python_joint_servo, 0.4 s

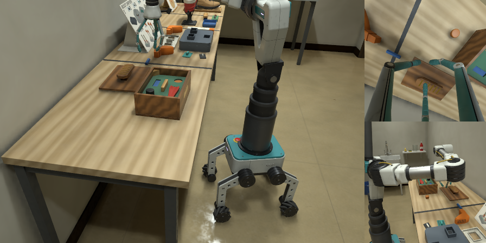R joints 105 43 -85 116 100 -97 0, 555 -132 137, 0 0 -100, 27 96 0, 60, tips 0 -20 199, 17 10 199, -59 34 200. Torso joints 251. Base. Camera 580 1267 633, -10 -83 -55, -99 11 2
arm.servo_j([1.840, 0.744, -1.486, 2.023, 1.737, -1.691, -0.007])
arm.gripper.move(0.060)
arm.move_thumb(0.000, -0.020, 0.199)
arm.move_index(0.017, 0.010, 0.199)
arm.move_middle(-0.059, 0.034, 0.200)
torso.move(0.251)
base.move(0.000, 0.000, 0.000)

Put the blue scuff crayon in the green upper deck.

arm.servo_j([1.849, 0.819, -1.455, 2.037, 1.760, -1.728, -0.222])
arm.gripper.move(0.065)
arm.move_thumb(0.000, -0.021, 0.199)
arm.move_middle(-0.067, 0.039, 0.199)
